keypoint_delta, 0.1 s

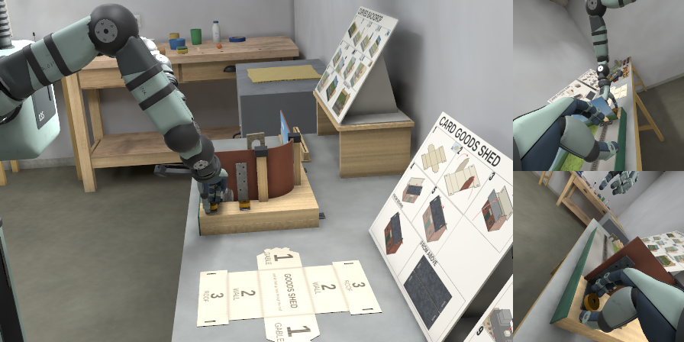R -129 525 1207, -3 99 11, 25 -10 96, 34, tips 13 16 104, 20 62 106, 5 63 105, -8 34 55. L -241 398 1422, -4 89 -44, -58 34 74, 39, tips 13 -13 105, 20 -65 106, 5 -65 106, -8 -34 56. Base. Camera 590, -2 35 94, 100 5 0

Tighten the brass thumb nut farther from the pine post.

R501500501501499504499500495t500503500i500496500m500497500r500500500 L500500500t500501500i500500500m500500500r500500500 B500500500
